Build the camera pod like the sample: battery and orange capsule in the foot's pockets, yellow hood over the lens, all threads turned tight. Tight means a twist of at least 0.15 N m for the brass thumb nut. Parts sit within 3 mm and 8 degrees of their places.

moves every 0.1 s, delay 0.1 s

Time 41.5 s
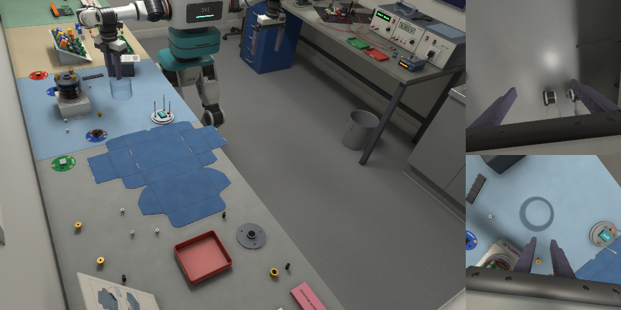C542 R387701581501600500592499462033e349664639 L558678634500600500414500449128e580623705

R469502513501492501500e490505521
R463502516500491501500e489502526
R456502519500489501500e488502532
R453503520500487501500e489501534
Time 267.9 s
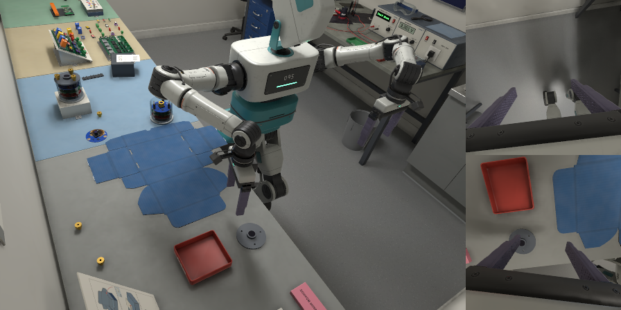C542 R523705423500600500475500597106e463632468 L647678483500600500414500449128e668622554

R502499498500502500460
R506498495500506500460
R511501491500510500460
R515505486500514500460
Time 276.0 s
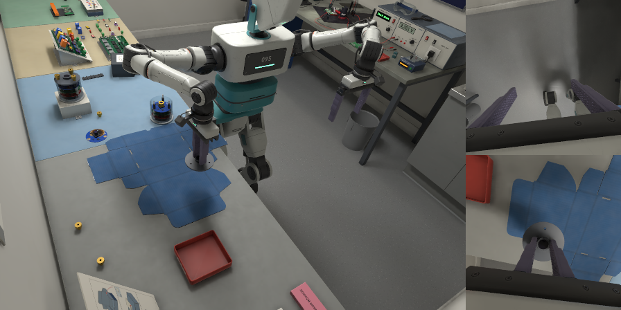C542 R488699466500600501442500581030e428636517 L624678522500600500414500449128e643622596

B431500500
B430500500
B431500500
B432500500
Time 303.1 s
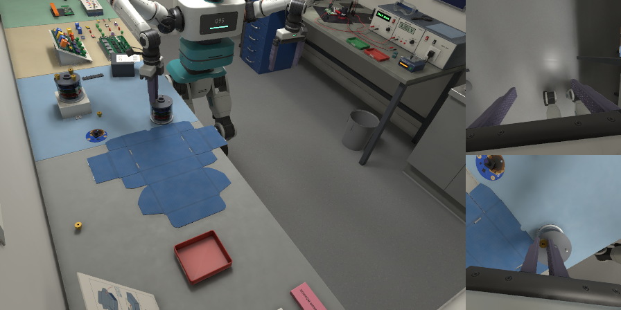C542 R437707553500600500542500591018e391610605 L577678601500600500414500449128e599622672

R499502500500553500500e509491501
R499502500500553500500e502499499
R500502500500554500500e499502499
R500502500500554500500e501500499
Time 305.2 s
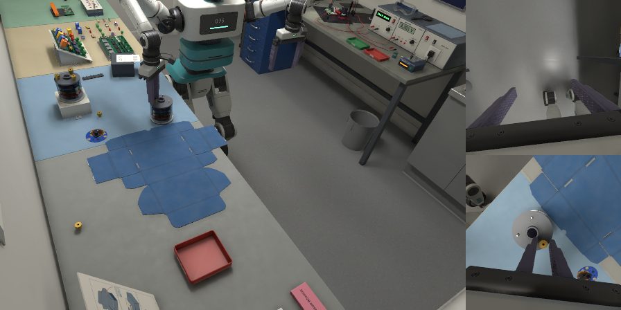C542 R437707553500600500466500406027e397605606 L577678601500600500414500449128e599622672

R500500500500457500500
R500500499500450500500
R500500499500449500500
R500500500500449500500
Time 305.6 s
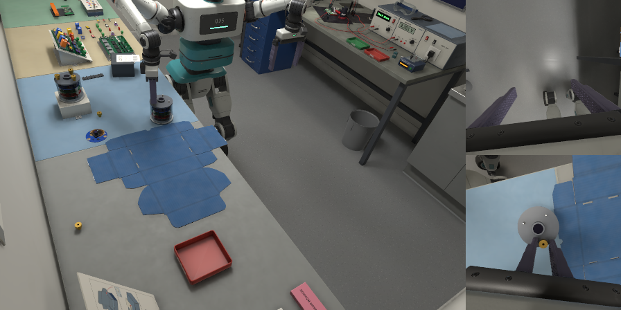C542 R437707553500600500535500406027e390612605 L577678601500600500414500449128e599622672

R500500500500449500500
R500500500500449500500
R500500500500449500500
R500500500500449500500
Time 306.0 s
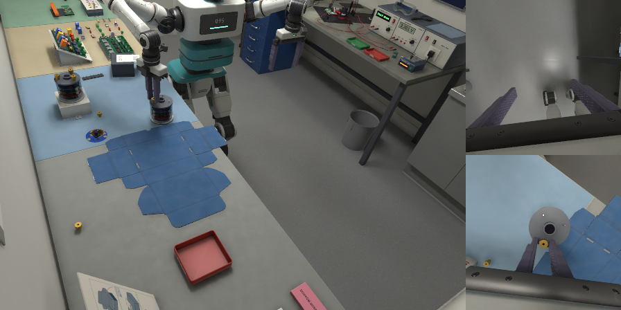C542 R437707553500600500591500458027e384619603 L577678601500600500414500449128e599622672

R500500500500449500500
R500501500500449500500
R500501500500449500500
R500500500500449500500
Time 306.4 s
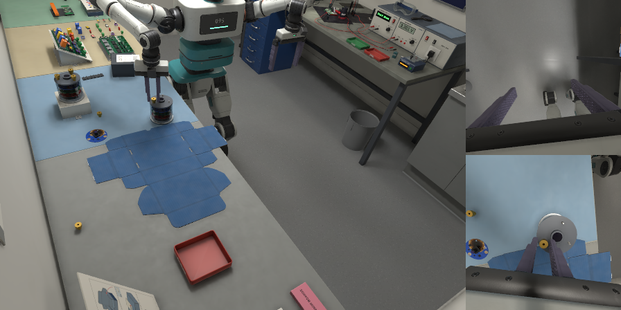C542 R437707553500600500594500534027e381626602 L577678601500600500414500449128e599622672

R500500501500449500500
R500500500500449500500
R500500500500449500500
R500500500500449500500
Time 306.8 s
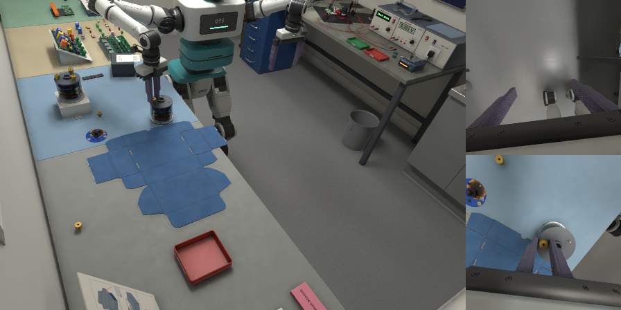C542 R437707553500600500543500590027e379630601 L577678601500600500414500449128e599622672

R500500500500448500500
R500500500500448500500
R500500500500449500500
R500500500500449500500e498509498
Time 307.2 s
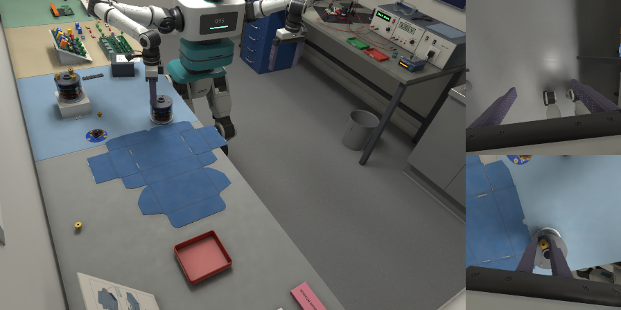C542 R437707553500600500466500594027e378634600 L577678601500600500414500449128e599622672

R500501500500449500500
R500500500500449500500
R500500500500449501500
R500500500500449501500
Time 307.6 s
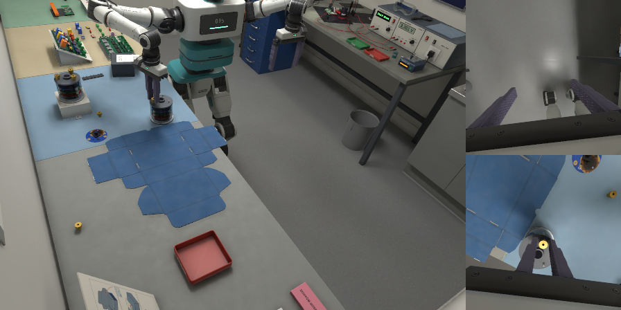C542 R437707553500600500410500543027e378636599 L577678601500600500414500449128e599622672

R500500500500449500500
R500500500500449500500
R500500500500452500486
R500500500500469500500
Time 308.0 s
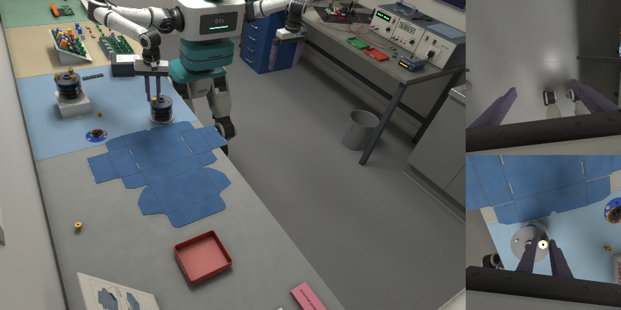C542 R437707553500600500405500469027e378638599 L577678601500600500414500449128e599622672

R500500500500487500500
hold
hold
R500500500500500500500
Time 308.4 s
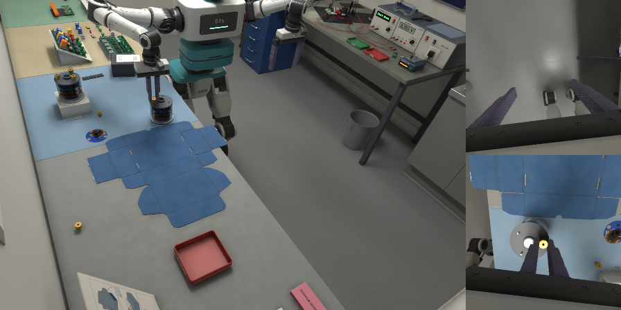C542 R437707553500600500409500458018e377638599 L577678601500600500414500449128e599622672

hold
R500500500500500500492
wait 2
R500500500500523500500e500502499
R500500500500546500500
R499500500500554500500
R500500500500554500500
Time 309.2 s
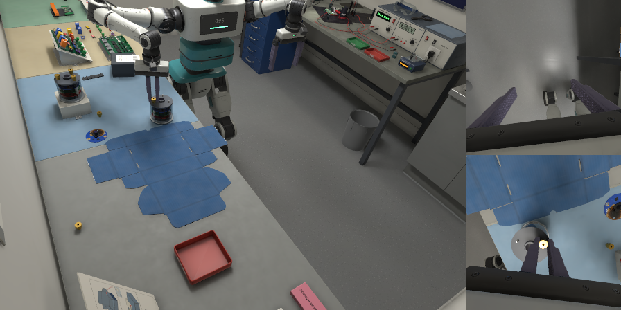C542 R437707553500600500401500512018e378638599 L577678601500600500414500449128e599622672

R500500500500554500500
R500500500500555500500
R500500500500555500504
R500500500500554500500e500497501
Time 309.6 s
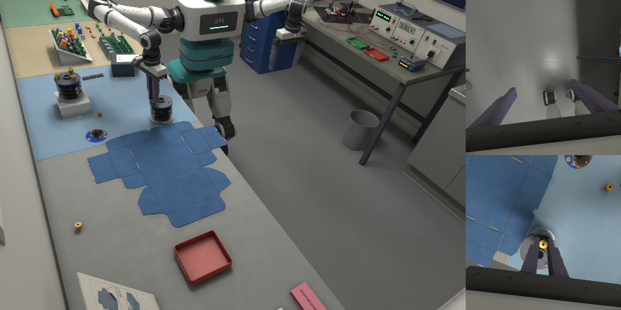C542 R437707553500600500442500581018e378634600 L577678601500600500414500449128e599622672

R500500500500554500500
R500500500500555500500
R500500500500555500500
R500500500500554500500
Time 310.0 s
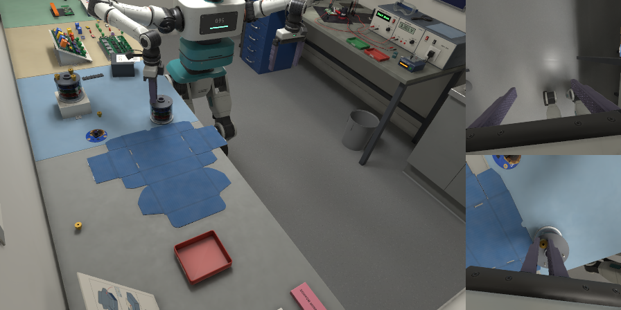C542 R437707553500600500521500598018e379632600 L577678601500600500414500449128e599622672

R500500500500554500500
R500500500500555500500
R500500500500555500500
R500500500500554500500e503492502
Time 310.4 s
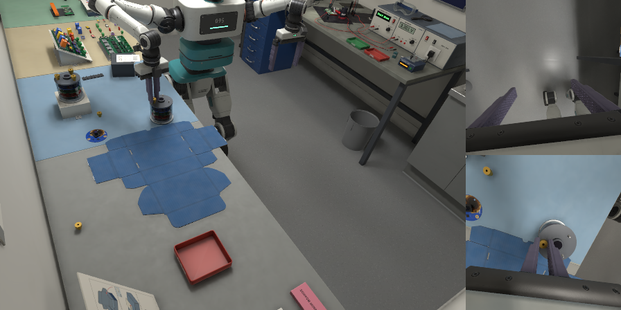C542 R437707553500600500586500551018e381627601 L577678601500600500414500449128e599622672

R500500500500554500500
R500500500500555500500
R500500500500555500500
R500499500500554500500
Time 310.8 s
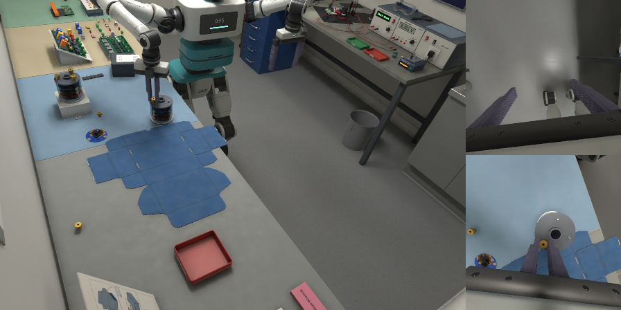C542 R437707553500600500596500470018e383622602 L577678601500600500414500449128e599622672

R500499500500554500500
R500499500500554500500
R500499500500554500500
R500499500500555500500
